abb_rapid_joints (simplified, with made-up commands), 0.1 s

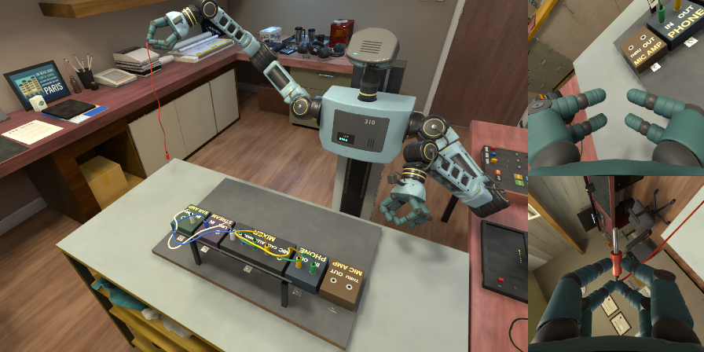R joints 28 128 2 66 101 -66 -142, 371 -684 552, 74 -55 -38, 0 57 -82, 8, tips 18 -11 130, 19 13 130, -19 4 130, -19 -6 130. L joints 40 49 -26 139 37 -100 100, 490 210 171, 77 0 -64, -42 -76 -49, 22, tips 19 19 109, 19 -19 109, -19 -19 109, -19 19 109. Torso joints 574. Base. Camera 1128 170 777, -69 -40 -61, -48 88 -4
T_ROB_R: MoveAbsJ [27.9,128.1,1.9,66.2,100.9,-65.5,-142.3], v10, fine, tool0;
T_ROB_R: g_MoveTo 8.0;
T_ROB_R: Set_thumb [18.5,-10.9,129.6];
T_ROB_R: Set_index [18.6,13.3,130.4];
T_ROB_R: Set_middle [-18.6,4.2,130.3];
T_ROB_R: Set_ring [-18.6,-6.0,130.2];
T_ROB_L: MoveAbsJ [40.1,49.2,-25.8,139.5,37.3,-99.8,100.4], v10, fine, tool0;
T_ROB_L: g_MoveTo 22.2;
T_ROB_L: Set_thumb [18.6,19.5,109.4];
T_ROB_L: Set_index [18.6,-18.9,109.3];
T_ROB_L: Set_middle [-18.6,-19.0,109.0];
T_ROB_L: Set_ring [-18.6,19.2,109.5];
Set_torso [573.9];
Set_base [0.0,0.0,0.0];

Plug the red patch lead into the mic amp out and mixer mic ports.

T_ROB_R: MoveAbsJ [36.0,124.7,-2.0,74.0,96.4,-60.2,-139.0], v400, fine, tool0;
T_ROB_R: g_MoveTo 0.0;
T_ROB_R: Set_thumb [18.6,2.1,123.8];
T_ROB_R: Set_index [18.6,-9.6,119.2];
T_ROB_R: Set_middle [-18.6,-17.2,116.8];
T_ROB_R: Set_ring [-18.6,14.8,117.4];
T_ROB_L: g_MoveTo 22.0;
T_ROB_L: Set_thumb [18.6,19.5,109.5];
T_ROB_L: Set_index [18.6,-19.4,109.2];
T_ROB_L: Set_middle [-18.6,-18.9,109.1];
T_ROB_L: Set_ring [-18.6,19.2,109.6];
Set_base [0.1,0.0,0.0];
